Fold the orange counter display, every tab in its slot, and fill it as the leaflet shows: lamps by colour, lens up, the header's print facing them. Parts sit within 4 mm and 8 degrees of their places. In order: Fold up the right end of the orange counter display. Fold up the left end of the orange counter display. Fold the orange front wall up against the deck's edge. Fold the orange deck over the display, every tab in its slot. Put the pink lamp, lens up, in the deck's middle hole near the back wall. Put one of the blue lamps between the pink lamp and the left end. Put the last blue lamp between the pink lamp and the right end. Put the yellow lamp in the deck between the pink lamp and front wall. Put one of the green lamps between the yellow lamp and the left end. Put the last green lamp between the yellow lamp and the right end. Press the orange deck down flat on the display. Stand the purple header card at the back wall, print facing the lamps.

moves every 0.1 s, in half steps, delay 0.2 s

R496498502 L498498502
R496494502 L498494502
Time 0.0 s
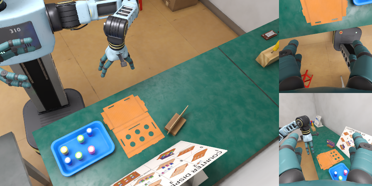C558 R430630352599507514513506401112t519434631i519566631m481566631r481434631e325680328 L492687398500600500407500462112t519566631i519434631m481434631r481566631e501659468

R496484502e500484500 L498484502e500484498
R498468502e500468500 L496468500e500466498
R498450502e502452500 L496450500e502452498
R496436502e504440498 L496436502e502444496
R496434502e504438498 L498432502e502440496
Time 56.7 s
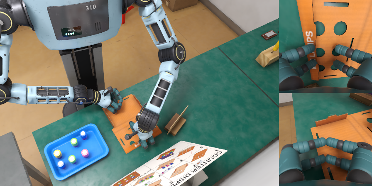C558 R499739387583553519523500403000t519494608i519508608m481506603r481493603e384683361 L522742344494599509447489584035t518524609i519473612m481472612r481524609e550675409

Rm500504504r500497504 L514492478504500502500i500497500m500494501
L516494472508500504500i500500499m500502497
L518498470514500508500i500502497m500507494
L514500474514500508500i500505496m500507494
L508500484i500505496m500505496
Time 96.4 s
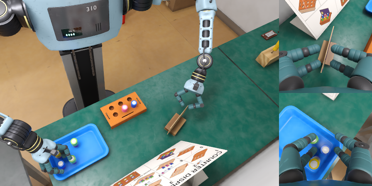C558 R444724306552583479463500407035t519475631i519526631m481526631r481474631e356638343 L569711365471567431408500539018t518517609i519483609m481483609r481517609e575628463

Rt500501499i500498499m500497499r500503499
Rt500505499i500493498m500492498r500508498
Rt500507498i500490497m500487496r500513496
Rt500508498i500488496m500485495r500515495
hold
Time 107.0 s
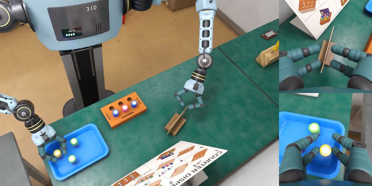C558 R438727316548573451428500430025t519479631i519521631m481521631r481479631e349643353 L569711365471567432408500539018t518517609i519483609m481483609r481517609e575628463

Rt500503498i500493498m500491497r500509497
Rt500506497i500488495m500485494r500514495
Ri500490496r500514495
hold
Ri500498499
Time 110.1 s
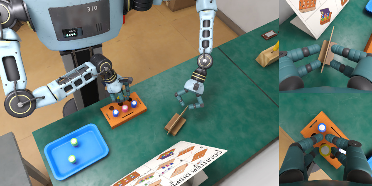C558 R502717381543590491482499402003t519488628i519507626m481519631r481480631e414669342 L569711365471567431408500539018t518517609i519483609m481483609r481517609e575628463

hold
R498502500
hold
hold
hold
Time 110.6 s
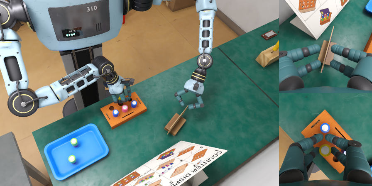C558 R503721382543590493483500401003t519488628i519507626m481519631r481480631e416671343 L569711365471567431408500539018t518517609i519483609m481483609r481517609e575628463

R498508498
R500516494
R504520494
R504518496500500498500
R500514500498500488500
R492510502496500478500
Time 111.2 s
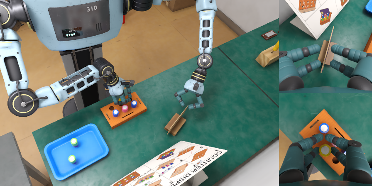C558 R503723381543590492483500401003t519488628i519507626m481519631r481480631e415672344 L569711365471567431408500539018t518517609i519483609m481483609r481517609e575628463

R484506502494500468500e446510501
R478506504492500462500e436510503
R478510504492500464500
R482512504494500470500
R488516502498500480500
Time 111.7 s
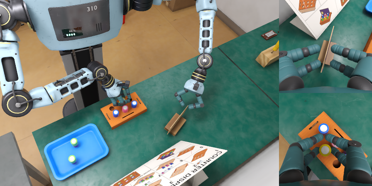C558 R502725381556582490483500402003t519488628i519507626m481518631r481480631e408673344 L569711365471567431408500539018t518517609i519483609m481483609r481517609e575628463

R494518502
R496514500
hold
hold
hold
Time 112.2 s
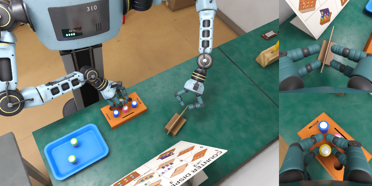C558 R501728381567573489483500402003t519488628i519507626m481518631r481480631e400676346 L569711365471567431408500539018t518517609i519483609m481483609r481517609e575628463

hold
Rm500487495
Rt500496501i500505502m500492497r500509497
Rt500489503i500514504m500502500r500499500
Rt500485503i500520504m500509500r500493500
Rt500488502m500509501r500492500
Rm500508500r500493500
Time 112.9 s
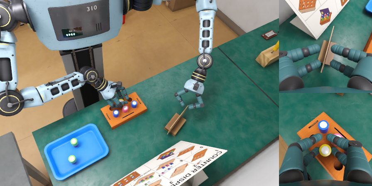C558 R501728381567573489483501402011t519484629i519511628m481519631r481479631e400676347 L569711365471567431408500539018t518517609i519483609m481483609r481517609e575628463

Rm500504500r500497500
Rm500501500
hold
hold
R498474500t500493500i500508500m500507500r500493500
R494450498
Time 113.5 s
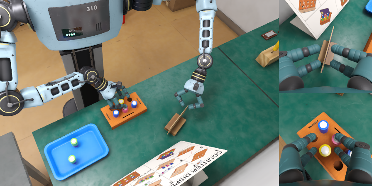C558 R501728381567573489483500402039t519472631i519527631m481528631r481472631e400676347 L569711365471567431408500539018t518517609i519483609m481483609r481517609e575628463

R478440482500506502500t500494500e486478478
R461446459500514504500e468472474
R441462437502522504500e444468477
R425476421502528506500e426466481
R415488413504530506500e416462487
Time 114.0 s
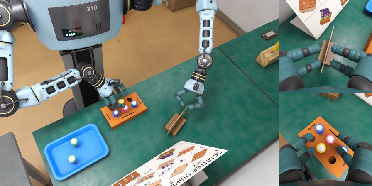C558 R497719377566574486478500402053t519465631i519535631m481535631r481466631e398673344 L569711365471567431408500539018t518517609i519483609m481483609r481517609e575628463

R413490409504532508500
R413492407504532508500
R413494407502532508500
R413494407502532508500e422448503
R411494407502532508500e426444505
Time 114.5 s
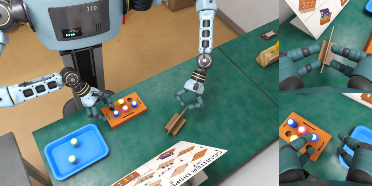C558 R480717358558578475458502409054t519465631i519535631m481535631r481465631e381665341 L569711365471567431408500539018t518517609i519483609m481483609r481517609e575628463

R413492407504532508500e430442509
R413492407504532508500e436444513
R417494411502532508500
R423500419502532506500
R443518441
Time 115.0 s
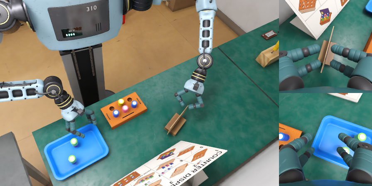C558 R462715338547581465439501421054t519465631i519535631m481535631r481465631e365653342 L569711365471567431408500539018t518517609i519483609m481483609r481517609e575628463

R464534464500512504500
R482532484
hold
hold
hold
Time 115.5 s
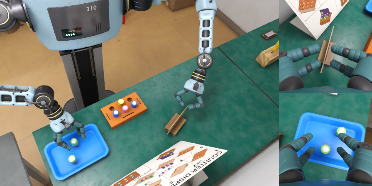C558 R453720328540583461430500429054t519465631i519535631m481535631r481465631e359649345 L569711365471567431408500539018t518517609i519483609m481483609r481517609e575628463

hold
R500516504t500512500i500488501m500488500r500512500
R500534504
R500544504t500512500i500488500m500488500r500512500
R500542504500500498500t500502500i500495500m500495500r500505500
R498530502t500505499i500493499m500494499r500506499
